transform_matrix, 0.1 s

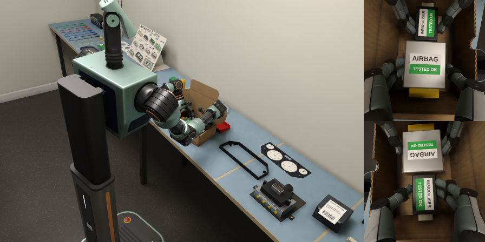R 582 -54 872, 0 50 -86, 100 -1 0, 44, tips 0 -31 145, 12 30 146, -12 30 146. L 583 37 874, 0 -47 -88, -100 0 0, 79, tips 0 50 146, 12 -47 147, -12 -47 147. Base. Camera -577 -867 1924, 63 51 -58, 66 -75 6
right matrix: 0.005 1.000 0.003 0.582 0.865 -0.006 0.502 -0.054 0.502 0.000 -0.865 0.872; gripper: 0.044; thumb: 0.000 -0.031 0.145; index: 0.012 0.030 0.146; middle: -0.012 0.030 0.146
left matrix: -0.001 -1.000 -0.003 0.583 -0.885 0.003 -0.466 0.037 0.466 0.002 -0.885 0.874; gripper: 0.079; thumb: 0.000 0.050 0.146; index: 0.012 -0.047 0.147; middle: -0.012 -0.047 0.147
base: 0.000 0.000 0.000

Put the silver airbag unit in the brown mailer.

right matrix: 0.005 1.000 0.006 0.582 0.865 -0.008 0.502 -0.054 0.502 0.003 -0.865 0.856; gripper: 0.030; thumb: 0.000 -0.015 0.141; index: 0.012 0.017 0.143; middle: -0.012 0.017 0.143
left matrix: -0.002 -1.000 0.000 0.583 -0.885 0.002 -0.466 0.038 0.466 -0.001 -0.885 0.860; gripper: 0.064; thumb: 0.000 0.026 0.143; index: 0.012 -0.027 0.145; middle: -0.012 -0.027 0.145
